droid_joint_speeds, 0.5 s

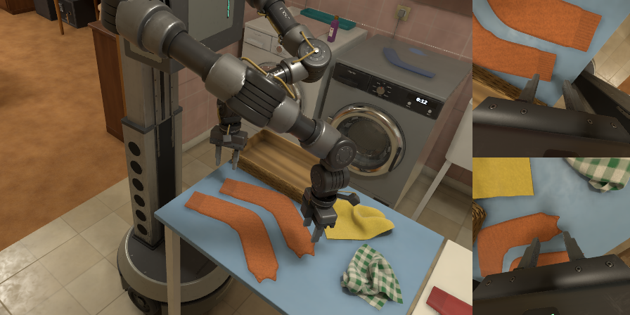R joints 78 3 -124 49 -55 14 95, 606 -142 91, -2 2 -100, 74 -67 -3, 46. L joints 65 -13 -118 106 -71 -36 134, 256 -53 91, 7 -12 -99, -96 -26 -4, 46. Torso joints 909. Base. Camera 769 -894 903, -39 68 -62, 83 55 9

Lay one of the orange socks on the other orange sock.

[0.03, 0.02, 0.01, 0.05, -0.01, -0.01, 0.02, 0.58, 0.03, -0.01, 0.02, 0.03, -0.03, 0.02, 0.05, 0.58, -0.087, 0.000, 0.000, 0.000]
